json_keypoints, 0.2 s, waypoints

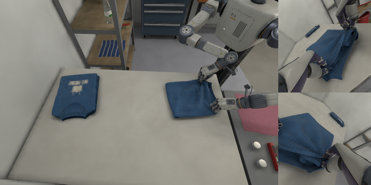R 395 121 848, 5 -2 -100, 93 -36 5, 2, tips 14 39 125, 21 55 126, 4 56 127, -13 48 122, -27 49 109. L 449 313 820, 9 -16 -98, -74 65 -17, 1, tips 15 -42 125, 21 -57 127, 4 -59 125, -13 -52 122, -27 -52 110. Base. Camera 1064 439 1641, -24 -48 -84, -88 48 -2
{"right": {"points": [389.0, 123.2, 967.6, 384.9, 124.9, 847.1, 405.3, 116.9, 848.3], "thumb": [14.4, 38.6, 124.9], "index": [21.1, 55.1, 126.1], "middle": [3.5, 56.0, 126.9], "ring": [-13.0, 47.7, 121.9], "little": [-27.2, 49.2, 109.3]}, "left": {"points": [439.1, 332.1, 938.1, 441.4, 319.7, 818.3, 457.3, 305.7, 821.9], "thumb": [15.4, -41.6, 124.9], "index": [20.6, -57.3, 126.7], "middle": [4.1, -58.9, 125.0], "ring": [-12.7, -52.2, 122.1], "little": [-27.2, -52.4, 109.6]}, "base": [0.0, 0.0, 0.000]}

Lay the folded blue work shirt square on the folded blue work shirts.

{"right": {"points": [389.7, 123.7, 967.2, 386.4, 125.0, 846.8, 405.1, 117.7, 847.9], "thumb": [20.5, 81.3, 100.8], "index": [19.3, 31.1, 114.5], "middle": [4.5, 40.6, 118.6], "ring": [-12.9, 47.4, 121.8], "little": [-27.0, 49.2, 109.3]}, "left": {"points": [441.4, 333.4, 937.3, 442.2, 321.3, 817.5, 457.2, 308.0, 820.6], "thumb": [20.5, -82.5, 101.3], "index": [19.4, -31.5, 114.6], "middle": [4.9, -48.3, 120.3], "ring": [-12.4, -50.7, 121.4], "little": [-27.0, -53.2, 109.6]}}
